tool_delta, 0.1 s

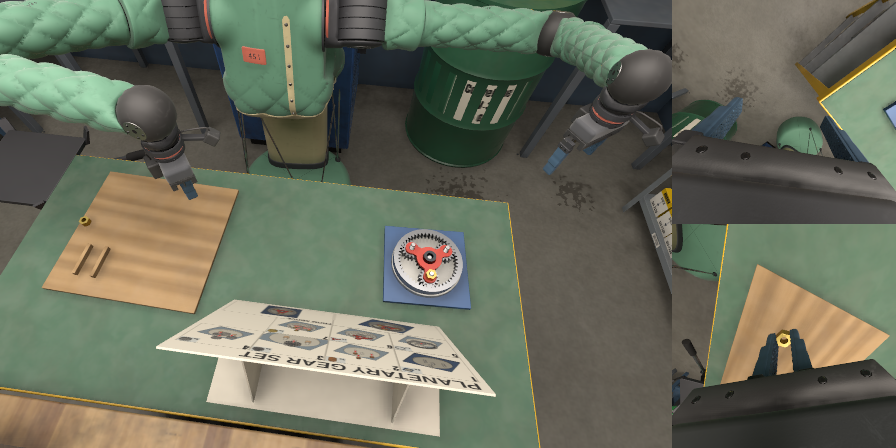R -300 641 457, 0 100 0, 49 0 -87, 18. L 521 617 531, 0 100 0, -88 0 -47, 110. Camera 746, 1 86 50, 100 -2 0

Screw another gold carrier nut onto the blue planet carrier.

R529528499500500482482 L501501500
